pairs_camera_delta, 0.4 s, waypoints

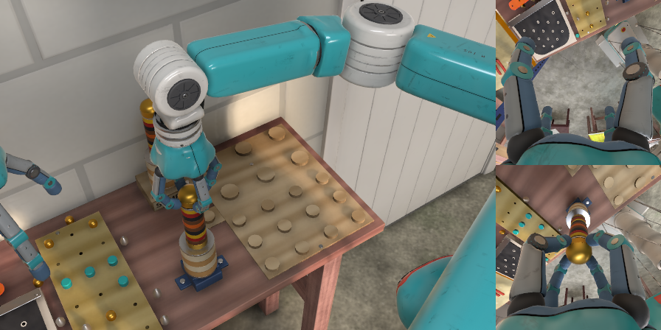R -85 43 788, 2 67 74, 58 59 -56, 30, tips 0 -21 122, 22 0 122, 0 22 122, -21 0 122. L -254 66 543, 2 67 74, 61 -59 52, 126, tips 0 73 123, 73 0 123, 0 -73 123, -73 0 123. Camera 819, -2 -67 -74

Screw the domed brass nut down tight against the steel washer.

R: position x=+0 y=+0 z=+0 rotation rx=+0.8 ry=+33.3 rz=+37.0 grip=-15 thumb thumb_x=+0 thumb_y=+7 thumb_z=-3 index index_x=-12 index_y=+0 index_z=-5 middle middle_x=+0 middle_y=-11 middle_z=-4 ring ring_x=+12 ring_y=+0 ring_z=-6 | L: position x=+0 y=+1 z=+1 rotation rx=+0.0 ry=+0.0 rz=-0.1
